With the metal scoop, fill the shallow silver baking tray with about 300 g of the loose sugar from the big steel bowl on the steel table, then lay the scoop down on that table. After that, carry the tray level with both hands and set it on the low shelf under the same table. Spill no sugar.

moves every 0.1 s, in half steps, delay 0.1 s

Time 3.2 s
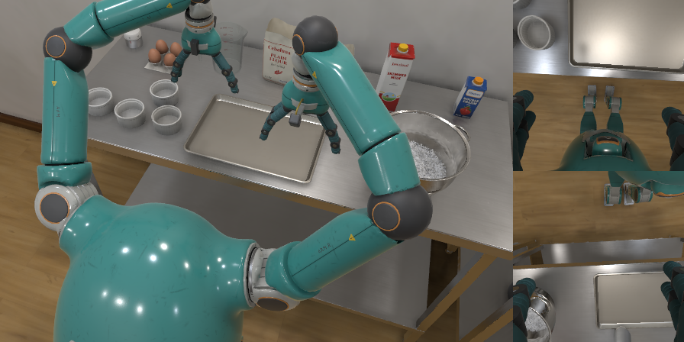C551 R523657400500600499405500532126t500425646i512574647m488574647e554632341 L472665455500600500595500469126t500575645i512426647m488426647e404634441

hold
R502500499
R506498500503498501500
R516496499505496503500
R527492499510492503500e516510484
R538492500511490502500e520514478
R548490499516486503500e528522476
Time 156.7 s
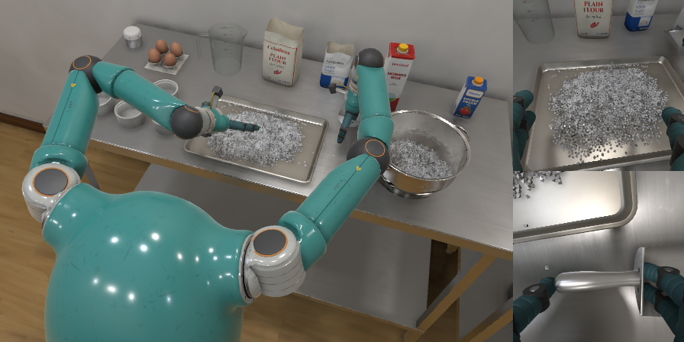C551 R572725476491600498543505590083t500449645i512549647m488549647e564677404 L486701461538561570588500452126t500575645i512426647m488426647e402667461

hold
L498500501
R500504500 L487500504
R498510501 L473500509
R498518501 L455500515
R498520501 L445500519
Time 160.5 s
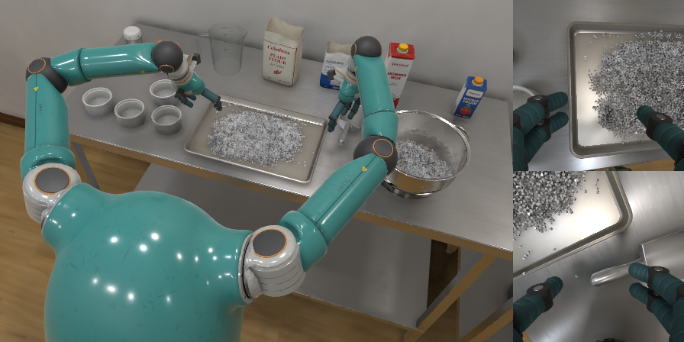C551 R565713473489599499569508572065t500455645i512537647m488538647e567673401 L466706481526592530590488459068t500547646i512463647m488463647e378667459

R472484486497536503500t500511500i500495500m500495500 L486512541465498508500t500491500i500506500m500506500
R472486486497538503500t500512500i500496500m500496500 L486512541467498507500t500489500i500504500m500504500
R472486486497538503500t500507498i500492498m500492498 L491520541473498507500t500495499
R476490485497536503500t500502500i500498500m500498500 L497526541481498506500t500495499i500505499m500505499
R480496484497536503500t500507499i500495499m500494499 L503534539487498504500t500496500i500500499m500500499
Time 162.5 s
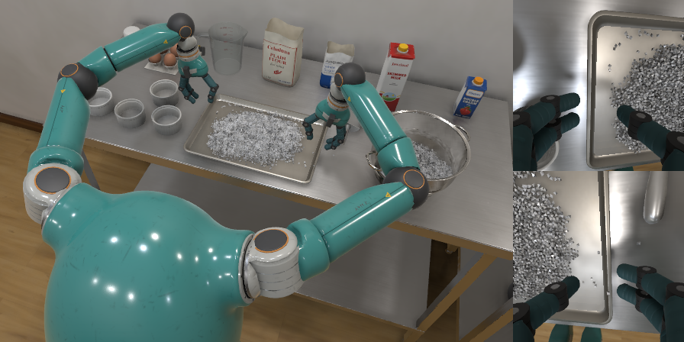C551 R549718457484598506593518467037t500472645i512527646m488527646e580677384 L463718500516598494593483467037t500528645i512473646m488473647e393673462

R499526498t500507498i500495499m500495499 L500518500t500496499m500504499
R499542496t500502500i500498500m500498500 L501534502t500498500m500502500
R499550498t500508498i500494499m500494499 L501546504t500494499i500504499m500505499
R499548498t500516495i500487497m500487497 L501546504t500501500i500499500m500499500
R500538500t500498501i500501501m500501501 L501540502t500501500i500500501m500499500
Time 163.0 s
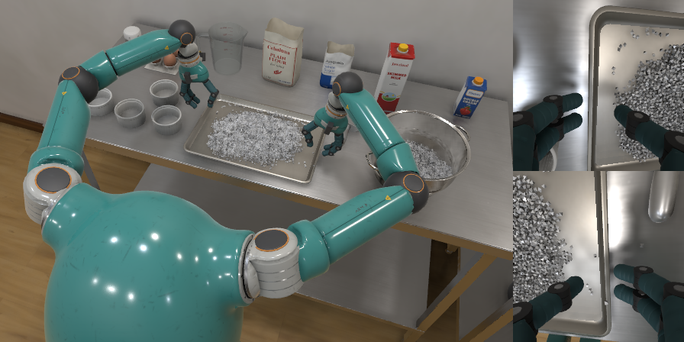C551 R549726457484598506593517467029t500477644i512523646m488523646e581681383 L463725500516598494593483467030t500524645i512477646m488476646e392676462

R500528500 L500530500t500502501i500499501
R500524500 L500524500
R499520498e502500499 L501522502
R500514500 L500520500
Rm500502500 L500514500
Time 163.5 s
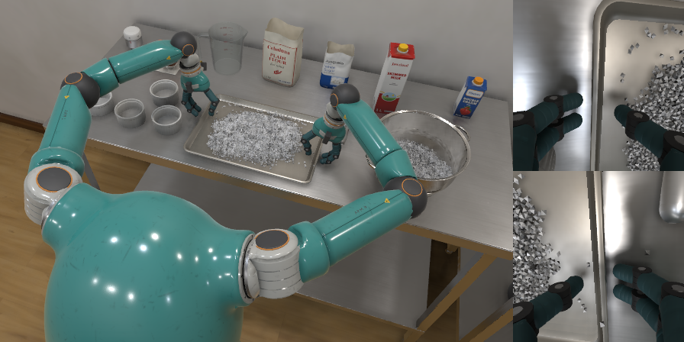C551 R549733457484598506593517467030t500476645i512523646m488522646e581683383 L463733500516598494593483467032t500525646i512476647m488476646e392681462

Ri500502500 L501508502
Rm500503501
Ri500503501
Lm500500501
Rm500504501
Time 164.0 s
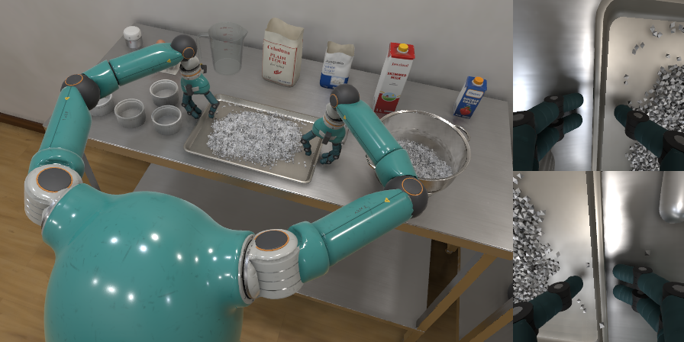C551 R549734457484599506593517467030t500475645i512523646m488523646e581683383 L463735500516599495593483467031t500525646i512477646m488476646e392682462

Rt500504500i500498501m500499501 Lt500495500i500503501m500503501
R500504500i500497501m500497501 L503502501i500504500m500505500
R500500500t500504500i500496501 L502500499t500495500i500505500m500505500
Rt500504500i500496500m500496500 Lt500495500i500505500m500505500
Rt500504500i500495500m500496500 L500500500t500495500i500505500m500505500
Rt500504500i500495500m500496500 Lt500495500i500505500m500505500
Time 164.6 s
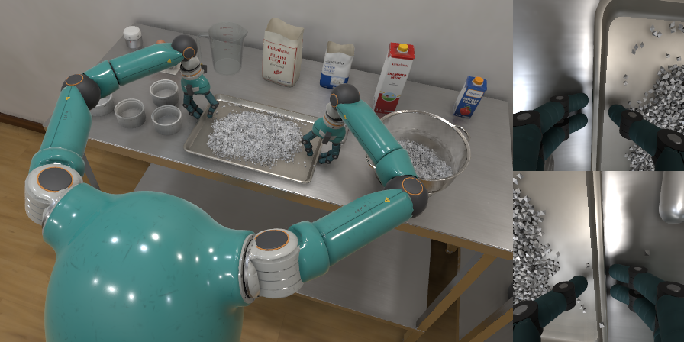C551 R549734457484599506593517467021t500481645i512518646m488519646e581683383 L463735500516599494593483467019t500518646i512482647m488482647e392682462

R500502500t500504500i500495500m500496500 Lt500495500i500505500m500505500
R498502501t500504500i500495500m500496500 L501502502t500495500i500505500m500505500
Rt500504500i500495500m500496500 L502502499t500495500i500505500m500505500
R496502501t500504500i500501500m500496500 L504502499t500495500i500500499m500505500
R494502502t500504500m500501500 L506502498t500497499i500503499m500503499
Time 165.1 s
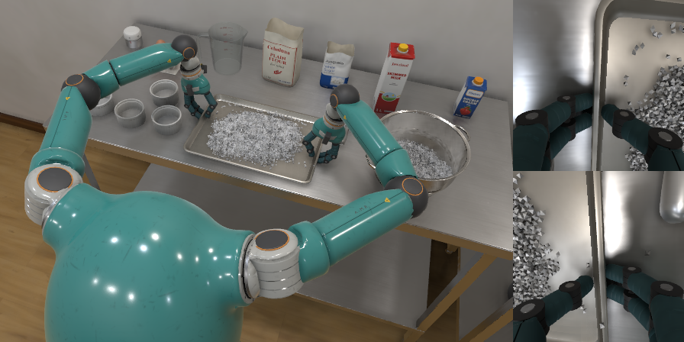C551 R549734457484599506593517466010t500487645i512514647m488514647e581683383 L463735500516599494593483467007t500511646i512487647m488487647e392682462

R492504503t500504501i500501500 Lt500491495i500509496m500508496
R492504503t500504501 L506504498t500486492i500515494m500514494
Rt500505500 L506502498t500485492i500517493m500516493
Rt500503498i500496499m500496499
Rt500509495i500490497m500490497
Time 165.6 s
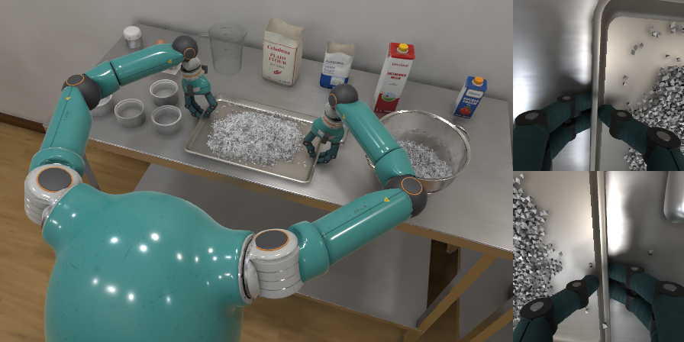C551 R548734457484599506593517466007t500493646i512517647m488517647e581683383 L463735500516599494593483467003t500508644i512488646m488488647e393682462

Rt500514491i500485494m500485494
Rt500514491i500485494
Rm500486495
Rt500513493
R498494501t500512494i500486495m500486495 L503494497
R497486499 L501484497
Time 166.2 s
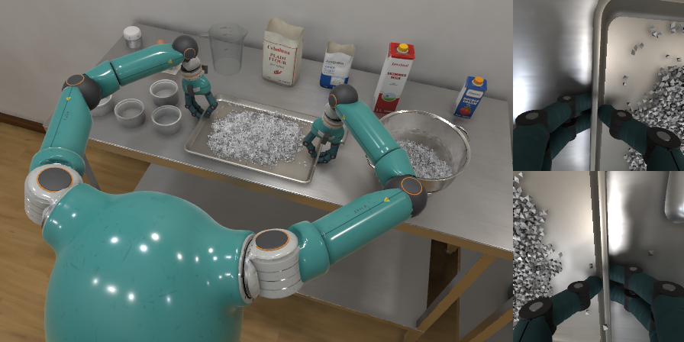C551 R548734457484599506593517466002t500496643i512514646m488515646e581683383 L464735500516598494593483467002t500508644i512488646m488488646e393682462

R497472499 L501470497
R497460497 L501458496
R497460497 L500460494
R499472498 L501472496
R500484500 L501484497
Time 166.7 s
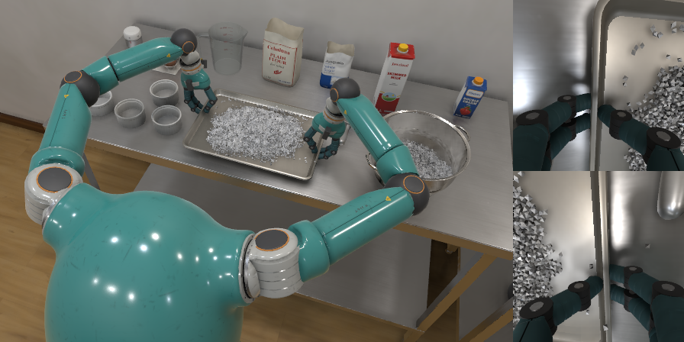C551 R548728456483598506593518467001t500496643i512514647m488515646e581681383 L464729500516598494593483467002t500508644i512488647m488488647e392679462

hold
Rt500511495i500485494m500485494
hold
R498496501 L499496498
R493492498 L497492497
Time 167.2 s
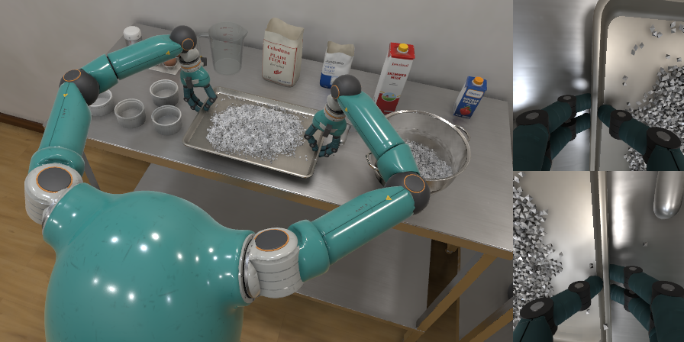C551 R548726456483598506593518467001t500496643i512514647m488515646e581680383 L464727500517598494593482467002t500508644i512488647m488488647e392678462

R488484496 L489484493
R480474492 L481474487t500488494m500516493
R470464487499498498500 L471464482500498500500
R458458482 L459460478e455474492
R447456480500498500500 L447458474
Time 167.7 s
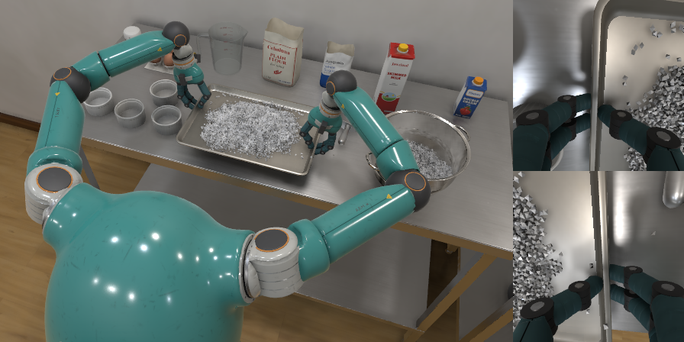C551 R544721454484598506593517467001t500496643i512514647m488515647e581678383 L459722497517598495593482468002t500508644i512489647m488488647e387676462

R433458476 L433458472
R423462473t500510495m500484493 L424464469
R414470472 L416472469500498500500
R408480472 L411480469
R406486471 L408486470
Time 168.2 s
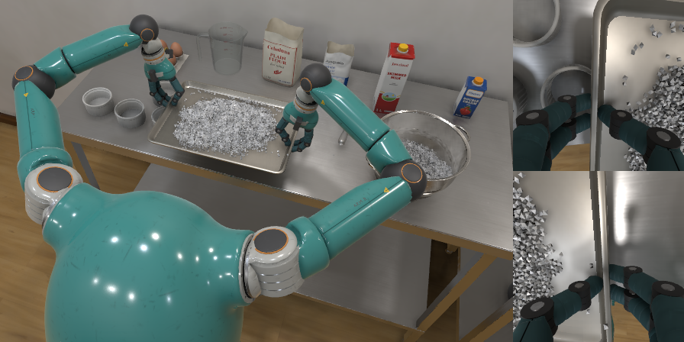C551 R525712448484598506593517468001t500496643i512514647m488515647e578674387 L439713490517598495593482469002t500508644i512488647m488488647e369671456

R406488471 L408490470
R403490469 L408492470
R403492469500498500500 L408492470
R403496469t500509496i500484493 L406494471
R406498471e453490548 L408498470
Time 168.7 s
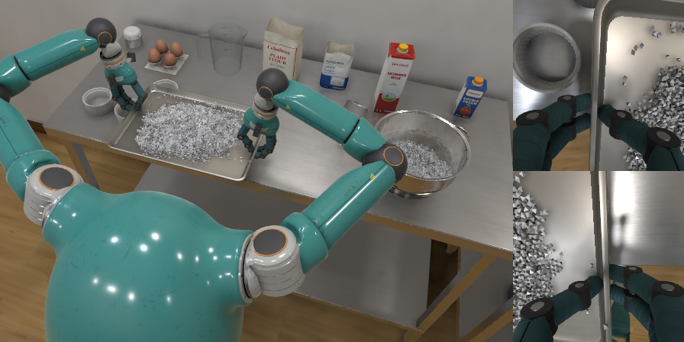C551 R500710440484599506593517469001t500496643i512514647m488515646e571673397 L414711482517598495593482469002t500508644i512488647m488488647e347667443

R404502471e445490550 L408504470
R406506471e443494549 L408506470
R407510468e438494546 L409512469t500489495i500516493m500517492
R409514468 L411516469
R408520466499500503500 L411520467
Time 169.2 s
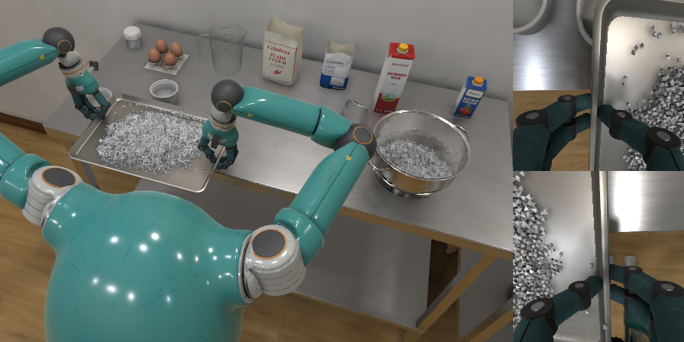C551 R473713432484599506593517469001t500496644i512514647m488515646e553671412 L387714474517598495593482469002t500508644i512489647m488488647e330657419

R412524464 L414524464
R416524463 L418526462
R419528460 L421528459e490470432
R423530459 L424530456e493474437
R428530457 L428530457500498500500e495476442
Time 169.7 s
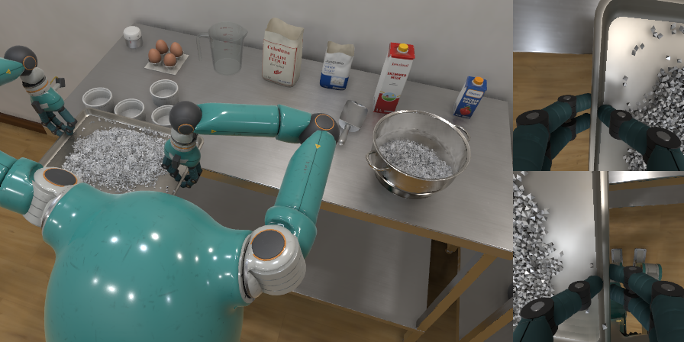C551 R453720423484598506593517468001t500496644i512514647m488514646e538674420 L367721465517598495593483468002t500508644i512489647m488488647e326650403

R436526460 L435528459
R443526462 L442528460
R454520469t500508496m500484492 L455522467
R462516475 L463516472
R473508484 L475510481
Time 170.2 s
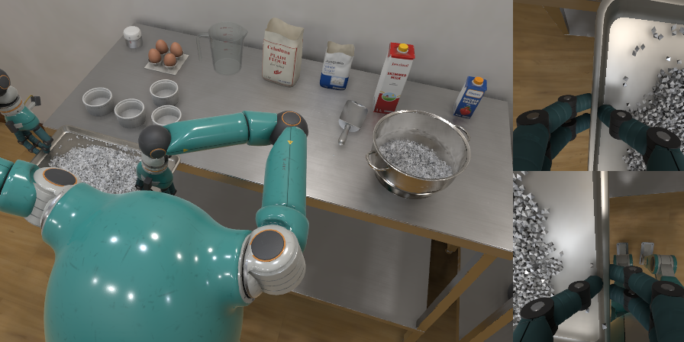C551 R437728413484598506593517468001t500496644i512514647m488514646e521676424 L352729455517598495593482469002t500508644i512489647m488488647e326645391

R484504491 L485506486
R492500496 L493502492
hold
hold
hold
R498504501 L499504498
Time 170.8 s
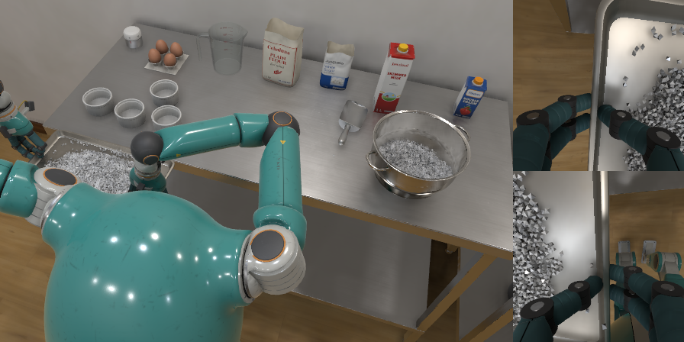C551 R434729411484598506593517468001t500496644i512514647m488514646e516677425 L349730453517598495593482469002t500508644i512489647m488488647e326644389

R496512501 L497512499
R492522503 L494524500t500490496i500516492m500518491
R489534504 L492536501
R485548505 L487550500
R483558506 L485560501
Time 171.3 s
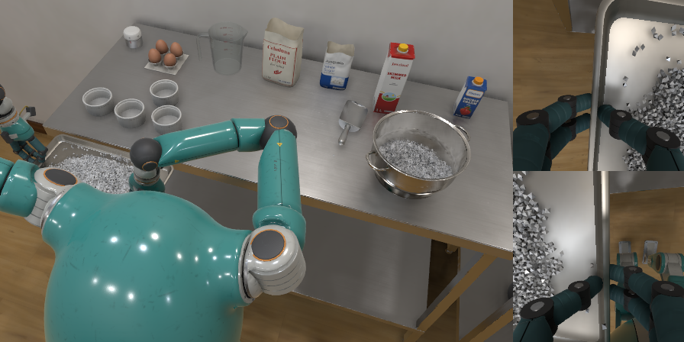C551 R432736411484598506593517468001t500496643i512514647m488514646e515680425 L347737453517598495593482469002t500508644i512489647m488488647e326644391

R483570506t500507497i500483492m500483492 L484572503
R485578507 L486580503
R491582510 L493584504
R498582511 L500584506
R510580511 L513582508
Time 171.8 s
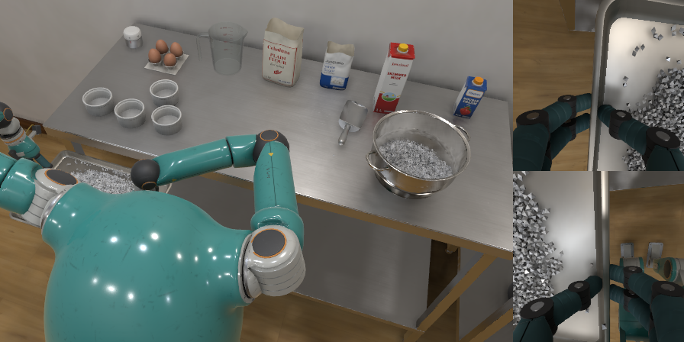C551 R429757413484599506593517468001t500496644i512514646m488514646e511692424 L344758455517598495593482469002t500507644i512489647m488488647e325650401

R522576509 L525578506
R539572508 L541574503
R551568506 L553570501
R562560502 L564562495
R571554497e563520485 L573556490501500502500
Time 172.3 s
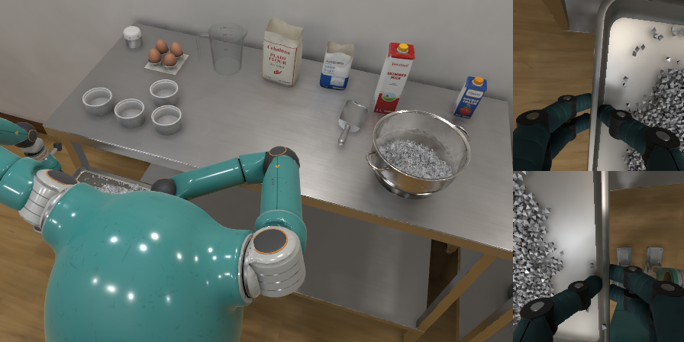C551 R438777415484598506593517468001t500496644i512514646m488514646e518703421 L353778457517598494593482469002t500507644i512489647m488488647e326662414

R577544491e568512483 L580546486
R582538487e573510479 L587540483
R588532485e578504474 L591532482e520536542
R589526483e578498469 L592526477
R589518483e579492465 L594520477501500502500
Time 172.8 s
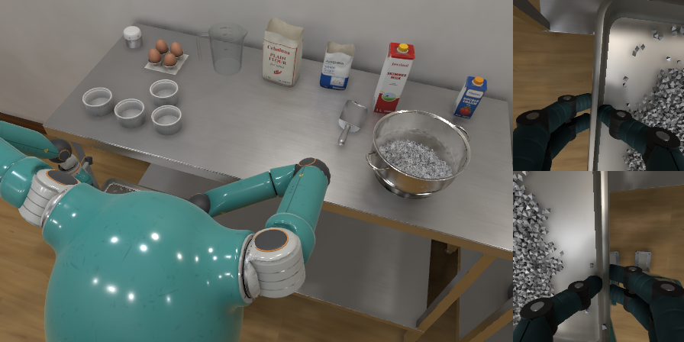C551 R460789411484598506593518468001t500496644i512514646m488514646e537707415 L375790453517598495593482469002t500508644i512489647m488488647e330673425

R590516480e580490460 L595518474
R594516479e580486456 L597516474
R592516479e577482453 L597516476
R594518479e571480448 L597518476
R590518480e566478446 L593520475t500491496i500517491m500519490
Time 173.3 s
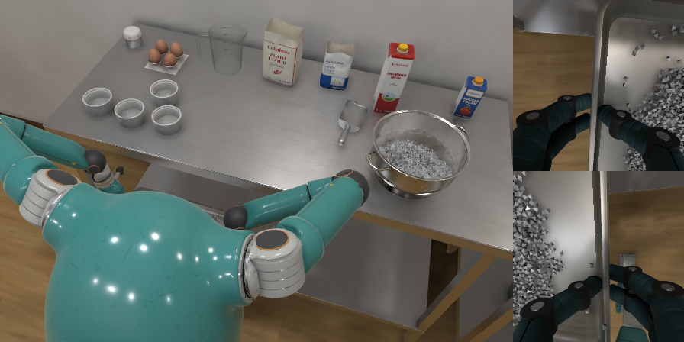C551 R484794406483598506593518468001t500496644i512514646m488514646e559705404 L399795448517598495593482469002t500508644i512488647m488488647e337684435

R588524479e559480444 L593524475
R586528479e551484445 L589528476
R577536484e539492453 L582536481
R568546490499498498500e528502463 L573548486
R557556500e513512477 L562556496
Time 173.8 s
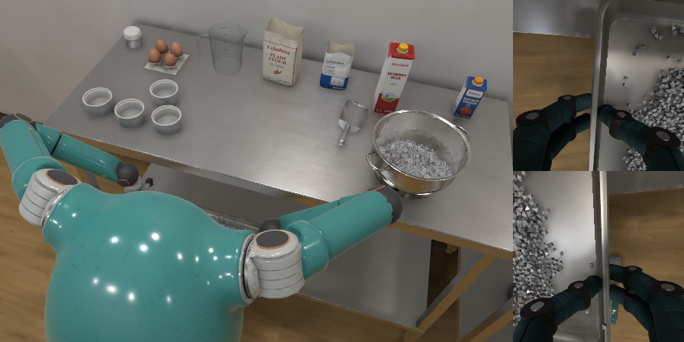C551 R507803401483598506593518468001t500496644i512514646m488514646e574701389 L421804442517598495593482469002t500508644i512488647m488488647e350699444

R546564505e502520487 L552564504
R534564512e491526499 L539564510
R523562518e483530506 L528564514
R513552519e480528511 L520554516
R508540518e481524513 L516542516
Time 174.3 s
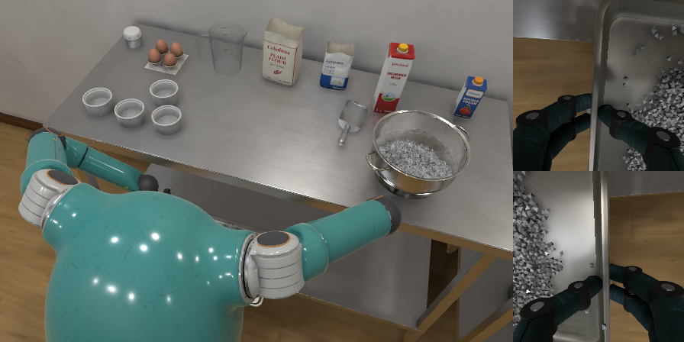C551 R517820403484598506593517468001t500495644i512514646m488514646e574706386 L431821445517598494593482469002t500508644i512489647m488488647e364714447

R504528513e485518511 L510530511
R501516510 L508518506
R500506506 L505506503
Rt500508497i500482491m500482491
hold
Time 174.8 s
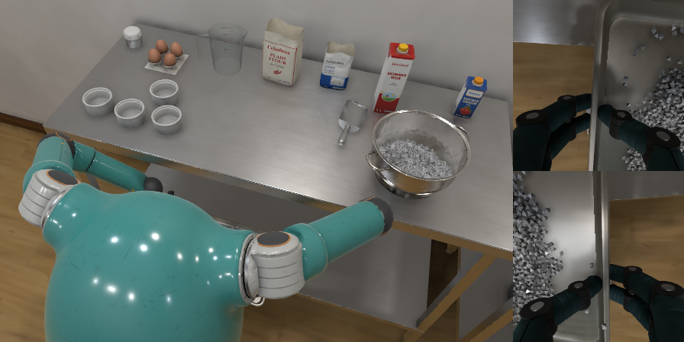C551 R518826406484598506593517468001t500495644i512514646m488514646e571710388 L433827448517598495593482469002t500508644i512489647m488488647e368719447

hold
R497500499 L503500495
R497506497e507518489 L504508492499500503500e496520495
R496516495498500501500e514536480 L503520490e492536494
R496524495e518548477 L503528490e490544497
R496528499e516554480 L503530495e489548499
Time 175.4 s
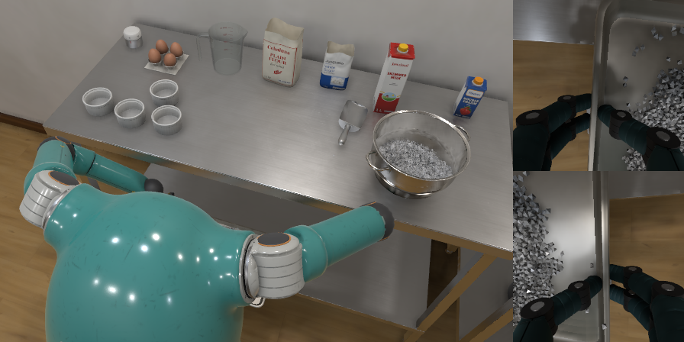C551 R518829405483598505593518468001t500495644i512514646m488514646e573714385 L432830447516598494594482469002t500508644i512489647m488488647e367723446

R496534501e517560482 L503536495e489554499
R498542501e514566480 L504544494498500501500e491562499
R499546503e511568482 L506548498e495564497
R499542503e508562485 L506542500e495558497
R499538504e506556487 L506540500e495554497
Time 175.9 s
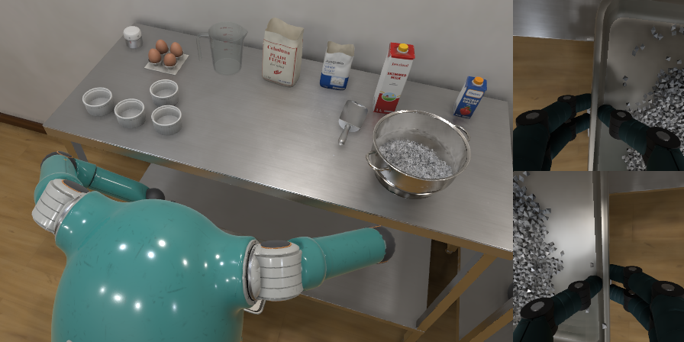C551 R518841404483598504593518468001t500496644i512514646m488514646e576732380 L432842446516598493594482470002t500508644i512488647m488488647e364738445

R499532503e507550489 L506534498e496548499
R499532503e506550492 L506534498e496546501
R499534504e506550492 L506534498502502499500e496546501
R497536503e503552490 L506538498e497550499
R497534503e503550490 L504536499e497548499
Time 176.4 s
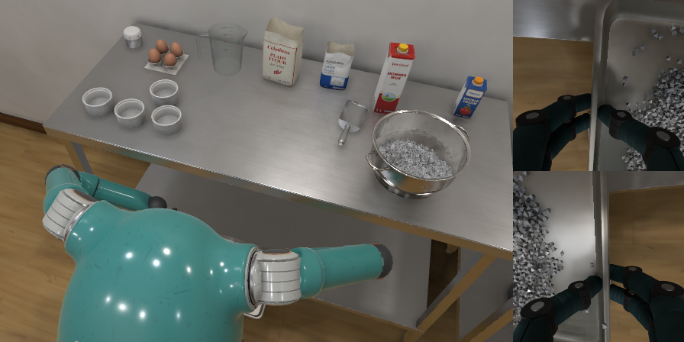C551 R518852405483598505593518468001t500496644i512514646m488514646e578746377 L432853447517598493593482469002t500508644i512488647m488488647e363751445

R497536503e502550493 L504538499e499548498
R499534503e502548493 L506536498e499546498
R499538503e502548493 L506538498e501548497
R499536503e502548493 L506538498i500518491m500520489e499548498
R499536503e502548493 L505536496e500548500
